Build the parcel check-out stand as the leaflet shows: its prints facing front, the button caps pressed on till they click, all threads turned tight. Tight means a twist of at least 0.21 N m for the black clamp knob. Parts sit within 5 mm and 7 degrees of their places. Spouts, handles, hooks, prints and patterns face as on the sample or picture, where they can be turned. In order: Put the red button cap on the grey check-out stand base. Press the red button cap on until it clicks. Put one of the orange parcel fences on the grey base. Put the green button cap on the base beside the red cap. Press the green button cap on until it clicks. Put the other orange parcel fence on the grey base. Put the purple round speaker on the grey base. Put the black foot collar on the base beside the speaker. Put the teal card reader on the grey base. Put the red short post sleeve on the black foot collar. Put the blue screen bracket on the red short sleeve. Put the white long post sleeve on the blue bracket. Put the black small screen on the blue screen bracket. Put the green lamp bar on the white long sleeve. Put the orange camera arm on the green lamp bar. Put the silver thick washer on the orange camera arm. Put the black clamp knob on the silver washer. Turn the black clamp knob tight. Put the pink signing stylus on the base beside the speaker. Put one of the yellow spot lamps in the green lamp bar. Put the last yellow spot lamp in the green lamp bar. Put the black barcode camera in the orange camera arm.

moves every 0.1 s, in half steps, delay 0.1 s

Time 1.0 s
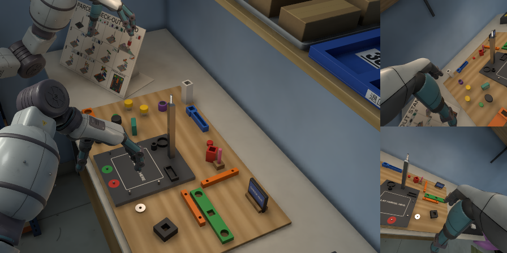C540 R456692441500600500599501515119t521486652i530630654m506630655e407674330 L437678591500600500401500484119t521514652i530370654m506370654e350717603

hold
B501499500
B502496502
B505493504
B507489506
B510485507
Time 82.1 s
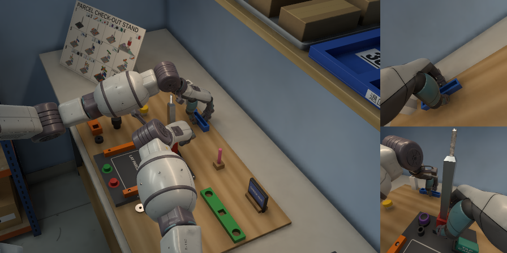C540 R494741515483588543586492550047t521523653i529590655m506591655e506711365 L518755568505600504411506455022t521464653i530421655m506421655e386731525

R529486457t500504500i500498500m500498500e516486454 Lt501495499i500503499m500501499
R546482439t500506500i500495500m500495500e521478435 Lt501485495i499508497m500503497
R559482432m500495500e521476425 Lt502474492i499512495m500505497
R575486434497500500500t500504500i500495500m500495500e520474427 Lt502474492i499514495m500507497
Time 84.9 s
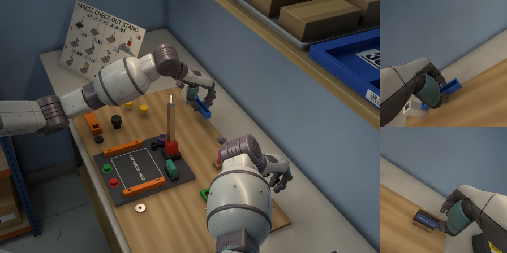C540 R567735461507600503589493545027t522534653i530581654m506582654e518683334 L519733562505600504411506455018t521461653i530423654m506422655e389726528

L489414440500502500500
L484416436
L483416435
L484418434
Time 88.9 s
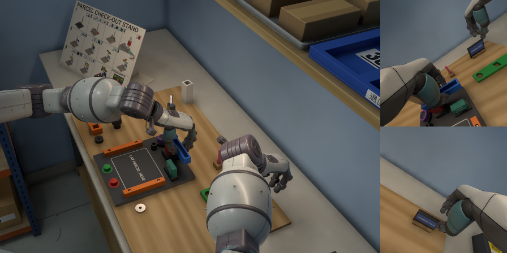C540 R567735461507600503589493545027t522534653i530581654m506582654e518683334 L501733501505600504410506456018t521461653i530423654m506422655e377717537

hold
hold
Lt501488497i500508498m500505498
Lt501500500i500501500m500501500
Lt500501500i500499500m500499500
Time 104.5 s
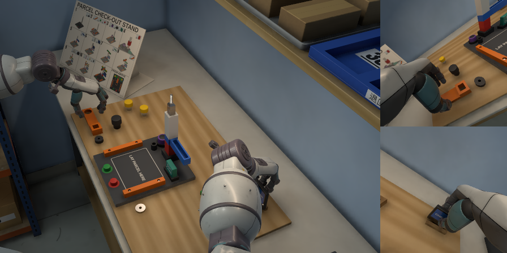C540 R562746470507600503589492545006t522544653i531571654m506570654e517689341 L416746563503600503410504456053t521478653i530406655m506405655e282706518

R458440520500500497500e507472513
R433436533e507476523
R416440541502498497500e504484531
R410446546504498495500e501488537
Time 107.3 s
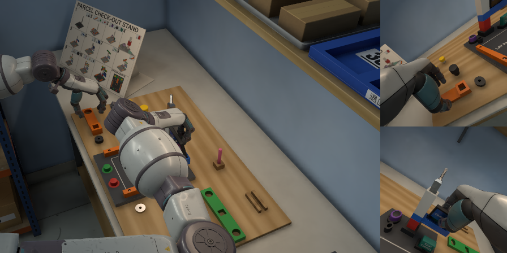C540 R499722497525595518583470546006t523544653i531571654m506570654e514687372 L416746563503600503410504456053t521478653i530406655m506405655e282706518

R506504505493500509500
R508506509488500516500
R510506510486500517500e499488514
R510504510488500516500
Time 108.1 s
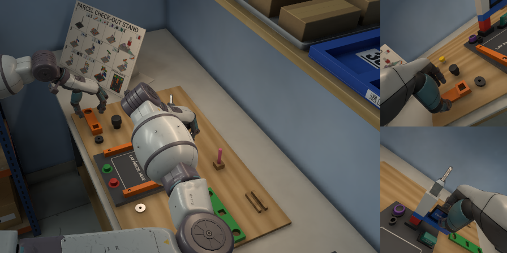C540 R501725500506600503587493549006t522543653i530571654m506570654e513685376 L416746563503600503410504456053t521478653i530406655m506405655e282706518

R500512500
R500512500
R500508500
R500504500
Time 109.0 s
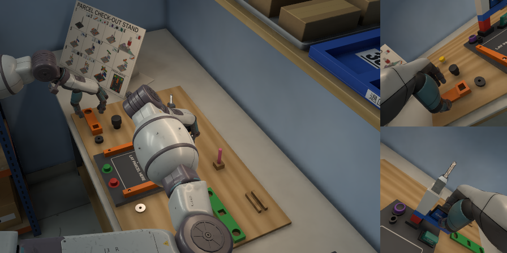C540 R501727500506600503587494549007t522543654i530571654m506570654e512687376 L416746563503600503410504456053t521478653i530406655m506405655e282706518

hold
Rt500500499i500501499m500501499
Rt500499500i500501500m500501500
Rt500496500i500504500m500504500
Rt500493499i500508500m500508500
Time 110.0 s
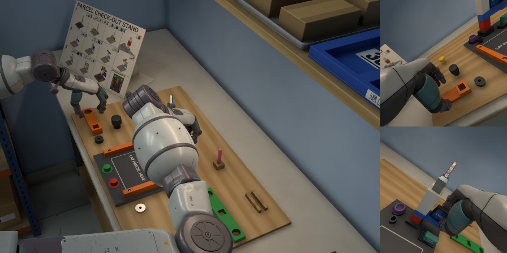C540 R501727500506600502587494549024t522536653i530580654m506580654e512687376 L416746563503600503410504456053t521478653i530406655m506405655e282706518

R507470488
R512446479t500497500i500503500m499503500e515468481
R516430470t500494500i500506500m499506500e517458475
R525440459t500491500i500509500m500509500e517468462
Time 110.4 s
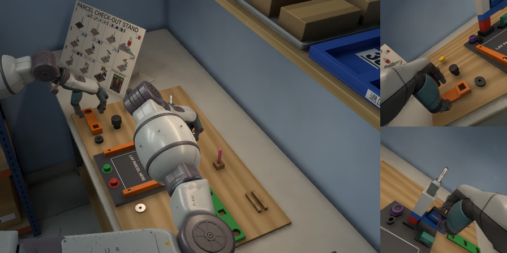C540 R502722497506600502587493549024t522536653i530580654m506580654e514684374 L416746563503600503410504456053t521478653i530406655m506405655e282706518

R542484444499500502500t500489500i500511501m500511501e516492438
R556528430t500490500i500510501m500510501e515514417
R561548426499502502500i500506500m500506500e510522411
R560558428e506526413
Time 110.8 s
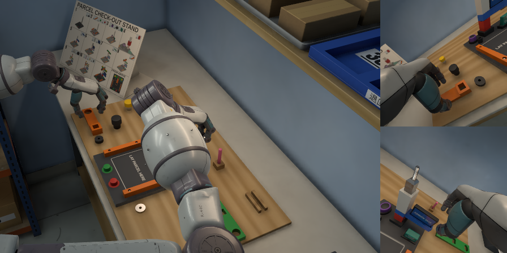C540 R509716488506600502587494549044t522526653i530590655m506591655e517681362 L416746563504600503410504456053t521478653i530406655m506405655e282706518

R555564434499502502500e500526416
R553570437e497528423
R553570443499502502500e493526428
R550578443e491530431
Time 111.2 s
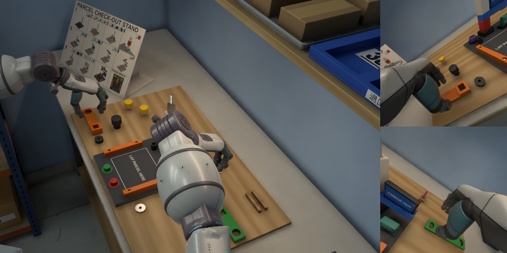C540 R523730471505600502588495548053t522521653i530594655m506595654e518686344 L416746563504600503410504456053t521478653i530406655m506405655e282706518

R546572445e490526436
R537566450e489522443
R525548461
R514530476
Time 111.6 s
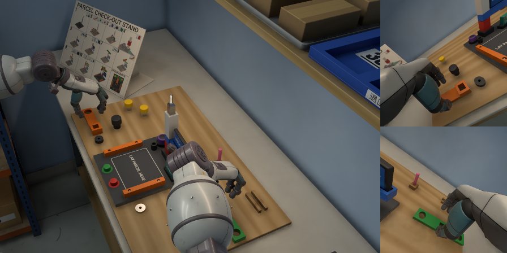C540 R532745460504600501588496547053t522521653i530594655m506595654e516692331 L416746563503600503410504456053t521478653i530406655m506405655e282706518

R506514489
hold
R499500502
hold
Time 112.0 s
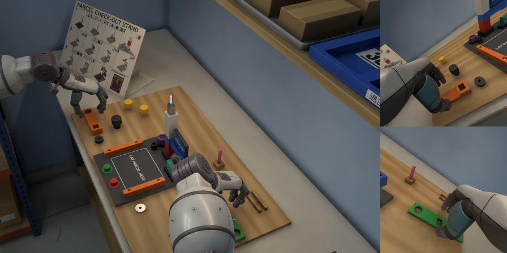C540 R534749456504600501588496547053t522521653i530594655m506595654e515694327 L416746563503600503410504456053t521478653i530406655m506405655e282706518

R500506500500502503500
R500522500
R499534502t500504500i500497500m500498500
R499534502t500505500i500499500m500499500
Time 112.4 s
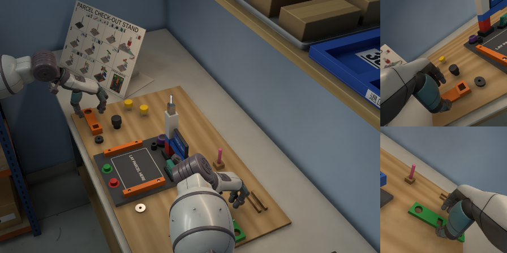C540 R534750456503600501588497547053t522521653i530594655m506595654e514695327 L416746563503600503410504456053t521478653i530406655m506405655e282706518

R500526500t500512498i500494499m500497499
Rt500501500i500498500m500498500
Rt500503500i500497500m500499500
Rt500496501i500501501m500499501
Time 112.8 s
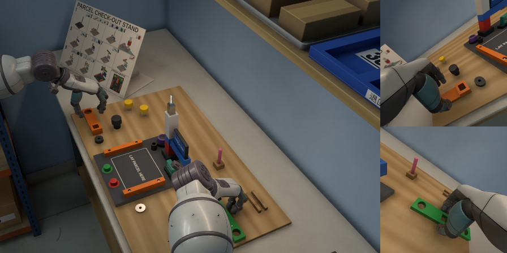C540 R534757456503600501588497547041t522529653i530590654m506592654e513698327 L416746563503600503410504456053t521478653i530406655m506405655e282706518

Rt500501500i500498500m500498500
Rt500504500i500495500m500496500
Ri500494500m500495500
Rt500504500i500495500m500495500
Rt500499500i499500500m500495500
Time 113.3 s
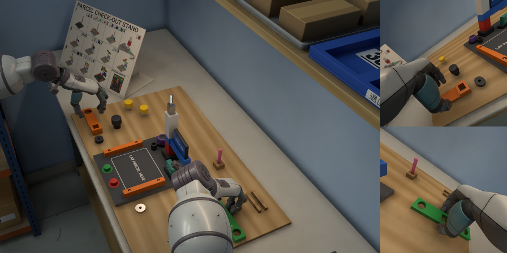C540 R534757456503600501588497547037t522530653i530586655m506588654e513698327 L416746563503600503410504456053t521478653i530406655m506405655e282706518

Rm500495500
Rt500509498i500493498m500498499
Rt501521495i500486497m500496498
Rt503531491i500481495m500493497
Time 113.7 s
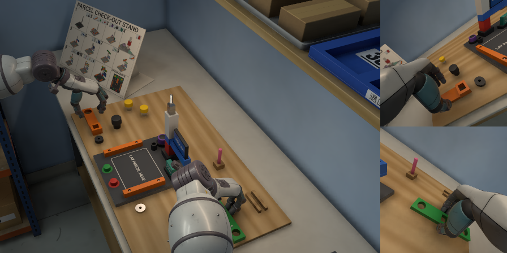C540 R534757456503600501588497547035t522529653i529585654m506584655e513698327 L416746563503600503410504456053t521478653i530406655m506405655e282706518

hold
Ri500481494m500491497
hold
hold
R500476503e508484503
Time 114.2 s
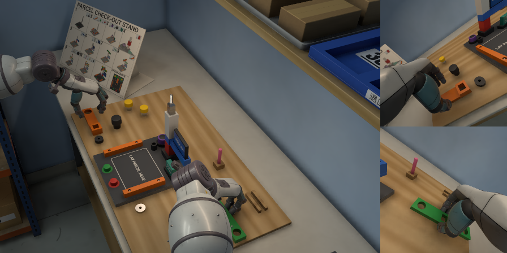C540 R534757456503600501588497547032t521532653i530584654m506585654e513698327 L416746563503600503410504456053t521478653i530406655m506405655e282706518

R497450508e512472507
R491424524e514466524
R485412539e515464542
R479408552e516462556
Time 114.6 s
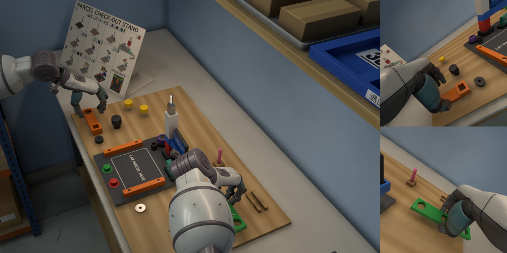C540 R533745460503600502588497547032t521532653i530584654m506585654e515693329 L416746563503600503410504456053t521478653i530406655m506405655e282706518

R477410558e515462565
R474410561e511462570
R473410563e508460573
R470414563e506460576
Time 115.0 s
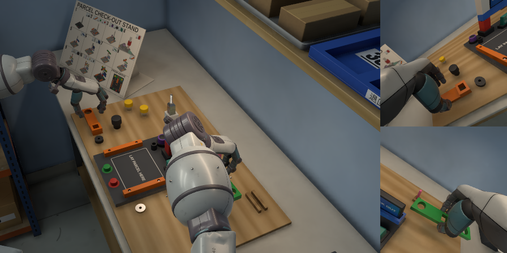C540 R528726472503600501588497547032t521532653i530584654m506585654e518685343 L416746563503600503410504456053t521478653i530406655m506405655e282706518

R470416563e503458577
R467414564e499454578
R465416564e495454577
R462418564e491454579
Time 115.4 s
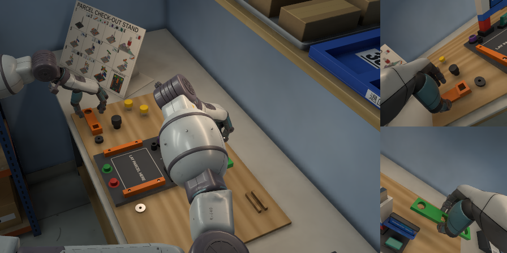C540 R521707486503600501588497547032t521532653i530584654m506585654e519676359 L416746563503600503410504456053t521478653i530406655m506405655e282706518

R457420563e488454580
R453422562501502498500e485454577
R447424560e481452579
R440428560e478432572
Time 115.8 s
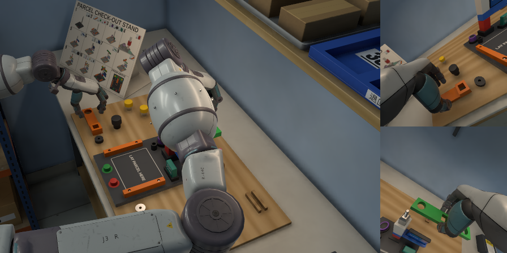C540 R512690499503600501589497546032t521532653i530584654m506585654e516666376 L416746563503600503410504456053t521478653i530406655m506405655e282706518

R434438560e476422568
R429456561e470442570
R430486556e469460565
R453512540e480464538
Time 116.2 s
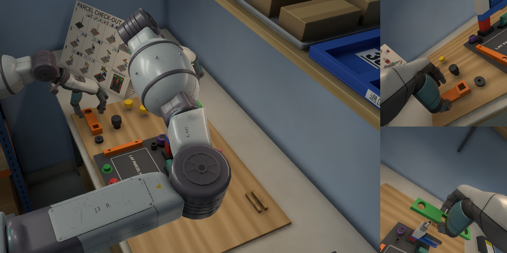C540 R497679512503600501589496546032t521532653i530584654m506585654e511653392 L416746563503600503410504456053t521478653i530406655m506405655e282706518

R480532515e494488511
R497524500e501504498
R502508497
hold
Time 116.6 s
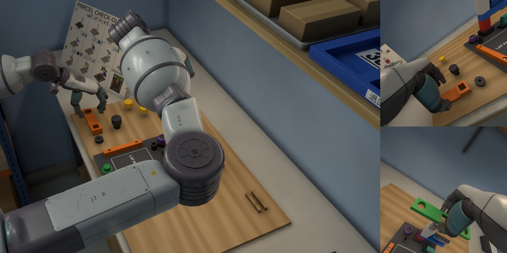C540 R493684516504600501589496546032t521532653i530584654m506585654e508649397 L416746563503600503410504456053t521478653i530406655m506405655e282706518

hold
Rt505529491m501491497
hold
R501508498
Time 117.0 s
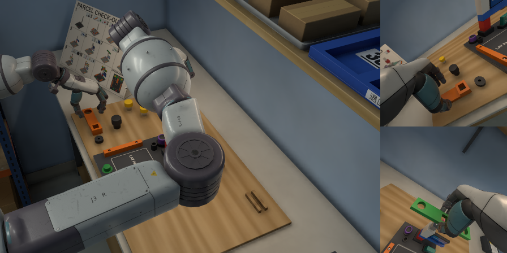C540 R493684516504600501589496546032t522532653i530584654m506585654e508649396 L416746563503600503410504456053t521478653i530406655m506405655e282706518

R501524498
R500536500500502500500
R499540502
R497540500
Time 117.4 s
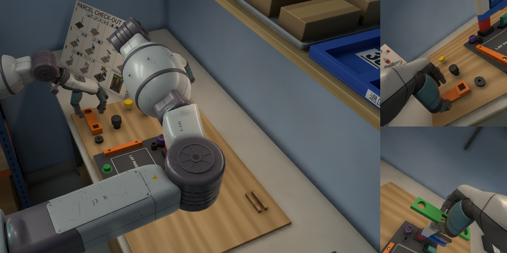C540 R493688516504600501589496545032t522532653i530584654m506585654e509652396 L416746563503600503410504456053t521478653i530406655m506405655e282706518

R498542499
R501536498e501514498
R501526498e501508498
R500520500e501508498
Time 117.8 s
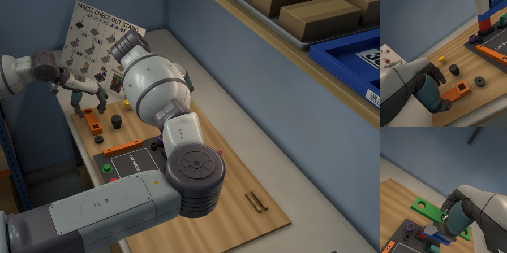C540 R493697516504600501589496545032t523532653i530584654m506584654e509656396 L416746563503600503410504456053t521478653i530406655m506405655e282706518

R499518502
R500516500
R500516500
R500516500
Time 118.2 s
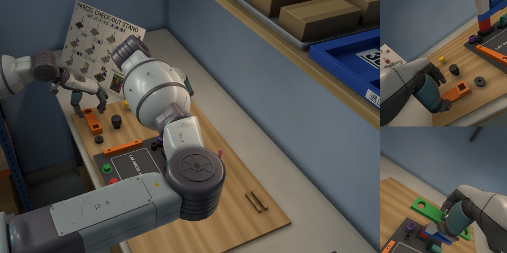C540 R493701516504600501589496545032t522532653i530584654m506584654e509658396 L416746563503600503410504456053t521478653i530406655m506405655e282706518

R500516500
R500512500
hold
hold
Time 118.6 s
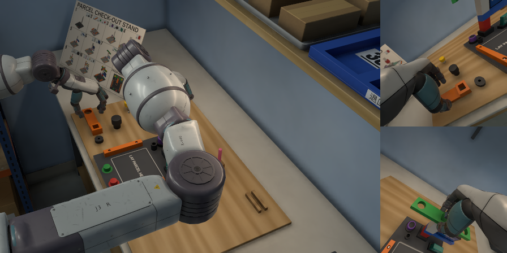C540 R493704516504600501589496545032t522532653i530584654m506584654e509660395 L416746563503600503410504456053t521478653i530406655m506405655e282706518

R500502500t502522494i499485496m500494498 L500520500
Rt501507498i500495499m500498499 L500542500t500498500i500503500m500502500
Rt500499500i500501500m500501500 L500550503t500494500i500506500m500506500
L500542503i500506500
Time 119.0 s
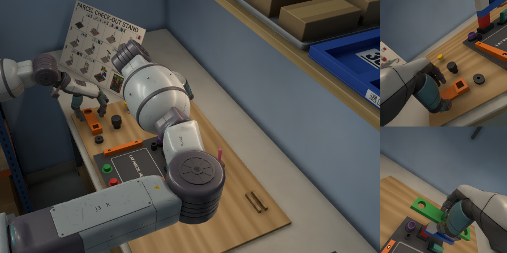C540 R493704516504600502589496545033t522531653i530584654m506585654e509661395 L416752563503600503410504456051t522478653i530407655m506406655e282707517

Ri500501500m500501500 L500526500t500495500i500507500m500506500
Rt501500500m500501500 Lt500496500i500507500m500506500
Rt500498500i500503500m500503500 Lt500496500i500507500m500506500
Rt500493500i500507500m500507500 Lt500495500i500507500m500506500
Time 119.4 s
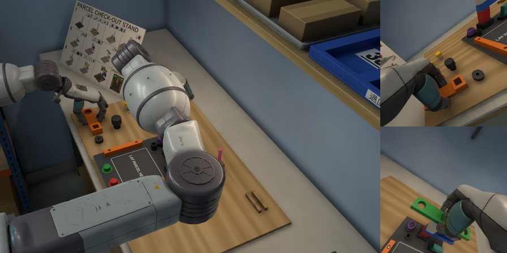C540 R493704516504600501589496545037t522529653i530586655m506587654e509660395 L416756563503600503410504456039t521473654i530415655m506413655e282709516

Rt499492500i500508500 Lt500499500i500501500m500506500
R501498498t499495500i500504500m500503500 Lt500493498i500506498m500502499
R508482483 Lt501481496i499513496m500505498
R517466465t500502500i500498500 Lt503469491i499520493m500508496
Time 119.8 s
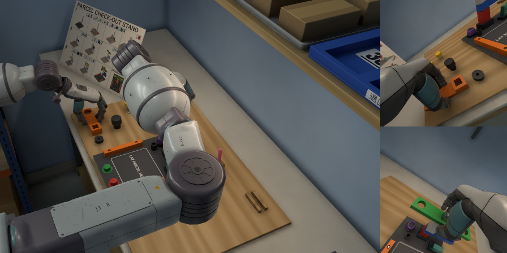C540 R493704515504600501589496545050t522522653i530593655m506593654e509661395 L416756563503600503410504456035t521473654i530418655m506418655e282709516

R524454447e523474449 Lt503466490i499521493m500509496
R520456437e524472440 Lt503466490i500522493m501510496
R498474422e524486437
R471504411e523506436
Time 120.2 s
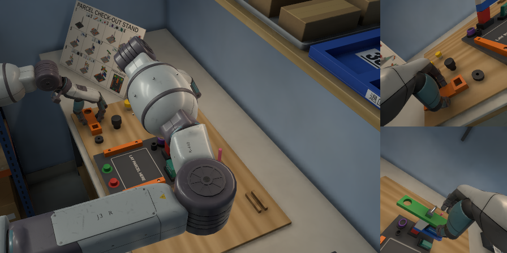C540 R497695503504600502589496545047t522524653i530592655m506592654e513656385 L416756563503600503410504456032t521471653i530419655m506418654e282708516

R457524410e519518441
R452538416498500503500e514524450
R452556426e511536457
R455568434e506542464
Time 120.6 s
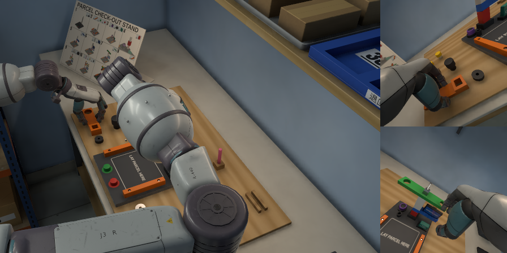C540 R488701484503600502589496545047t522524653i530592655m506592654e518659372 L416756563503600503410504456032t521471653i531419655m506418654e282709516

R460578438496500502500e505546465
R463582440496500505500e503546464
R468582444e502548466
R475574452498500503500e499544469
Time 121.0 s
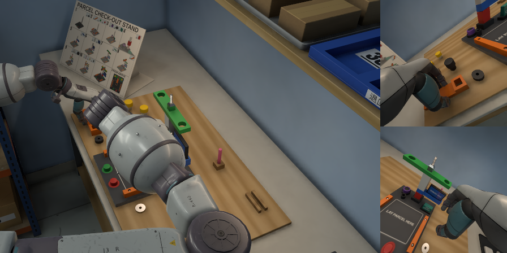C540 R479717471501600501589498545047t522524653i530592655m506592654e519669364 L416756563503600502410504456032t521471653i531419655m506418654e282709516

R482562465e497536478
R489542478e498524486
R495522491499500502500e499512494
hold
